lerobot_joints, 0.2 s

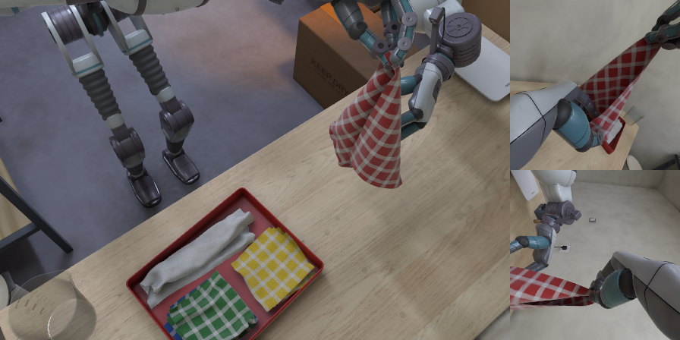R joints 149 13 -105 104 33 -56 35, 791 215 1297, 89 -17 -43, 29 93 24, 0, tips 21 55 153, 31 67 156, 4 59 154. L joints 95 59 -65 82 144 -61 -1, 763 250 1078, -42 -81 -41, -89 46 0, 27, tips 21 -34 153, 30 -82 155, 6 -81 155. Torso joints 430. Base. Camera 1067 -233 1790, -41 29 -87, 58 81 0
{"right_j1.pos": 148.9, "right_j2.pos": 13.3, "right_j3.pos": -105.1, "right_j4.pos": 103.8, "right_j5.pos": 33.5, "right_j6.pos": -56.4, "right_j7.pos": 35.2, "right_grip.pos": 0, "right_thumb_x.pos": 21.3, "right_thumb_y.pos": 55.3, "right_thumb_z.pos": 152.9, "right_index_x.pos": 30.9, "right_index_y.pos": 66.6, "right_index_z.pos": 156.1, "right_middle_x.pos": 3.5, "right_middle_y.pos": 59.4, "right_middle_z.pos": 154.2, "left_j1.pos": 94.8, "left_j2.pos": 59.2, "left_j3.pos": -65.3, "left_j4.pos": 81.6, "left_j5.pos": 144.3, "left_j6.pos": -61.4, "left_j7.pos": -0.9, "left_grip.pos": 23, "left_thumb_x.pos": 21.2, "left_thumb_y.pos": -34.4, "left_thumb_z.pos": 153.0, "left_index_x.pos": 29.9, "left_index_y.pos": -82.2, "left_index_z.pos": 154.9, "left_middle_x.pos": 6.2, "left_middle_y.pos": -81.4, "left_middle_z.pos": 154.6, "t1.pos": 429.5, "forward.pos": 0.0, "left.pos": 0.0, "turn_left.pos": 0.0}

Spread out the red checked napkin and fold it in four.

{"right_j1.pos": 148.9, "right_j2.pos": 13.3, "right_j3.pos": -105.1, "right_j4.pos": 103.8, "right_j5.pos": 33.4, "right_j6.pos": -56.4, "right_j7.pos": 35.2, "right_grip.pos": 0, "right_thumb_x.pos": 25.6, "right_thumb_y.pos": 87.9, "right_thumb_z.pos": 136.9, "right_index_x.pos": 27.9, "right_index_y.pos": 38.3, "right_index_z.pos": 143.4, "right_middle_x.pos": 6.6, "right_middle_y.pos": 49.2, "right_middle_z.pos": 148.3, "left_j1.pos": 94.8, "left_j2.pos": 59.1, "left_j3.pos": -65.3, "left_j4.pos": 81.6, "left_j5.pos": 144.3, "left_j6.pos": -61.5, "left_j7.pos": -1.0, "left_grip.pos": 22, "left_thumb_x.pos": 21.2, "left_thumb_y.pos": -35.4, "left_thumb_z.pos": 153.0, "left_index_x.pos": 29.9, "left_index_y.pos": -80.7, "left_index_z.pos": 154.9, "left_middle_x.pos": 6.1, "left_middle_y.pos": -79.9, "left_middle_z.pos": 154.6, "t1.pos": 429.5, "forward.pos": 0.0, "left.pos": 0.0, "turn_left.pos": 0.0}
